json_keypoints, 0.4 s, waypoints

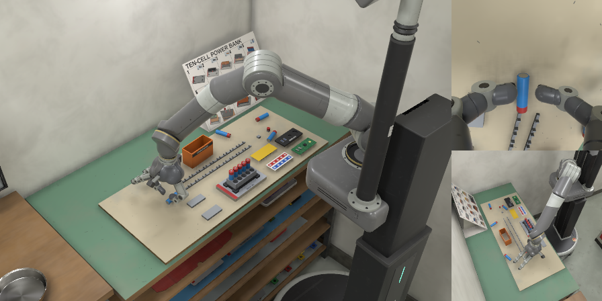R 513 449 50, 11 3 -99, 95 29 12, 20, tips 0 -23 158, 30 125 157, 0 20 160, -30 124 157. Base. Camera -597 1073 1278, 61 -48 -63, -63 -78 0
{"arm": {"points": [499.8, 445.4, 169.7, 494.3, 443.6, 48.1, 532.4, 455.0, 52.9], "thumb": [0.0, -23.1, 157.7], "index": [30.3, 124.9, 156.7], "middle": [0.0, 20.2, 160.3], "ring": [-30.3, 124.3, 157.1]}, "base": [0.0, 0.0, 0.000]}

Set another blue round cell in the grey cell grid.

{"arm": {"points": [499.9, 444.3, 141.2, 494.7, 442.5, 19.7, 532.5, 453.9, 24.5], "thumb": [0.0, -21.2, 157.7], "index": [30.3, 124.9, 156.5], "middle": [0.0, 18.3, 160.2], "ring": [-30.3, 123.8, 157.5]}, "base": [-0.1, 0.0, 0.000]}
